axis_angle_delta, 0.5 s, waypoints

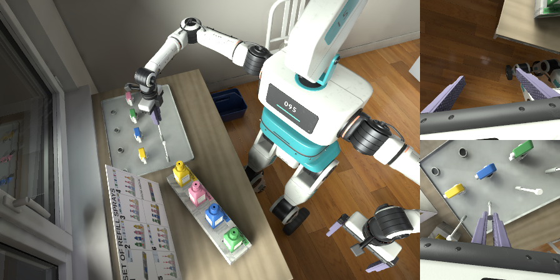R 416 -462 167, 0 0 -100, -87 -49 0, 13. L 300 410 253, 0 0 -100, 0 -100 0, 128. Base. Camera 743 298 1168, -36 -43 -83, -75 66 -2

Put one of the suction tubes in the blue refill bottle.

right position: 0.4 1.9 14.4; rotation: -0.91 -0.41 0.11 0.1; gripper: 0.0
base: 0.0 0.0 0.0
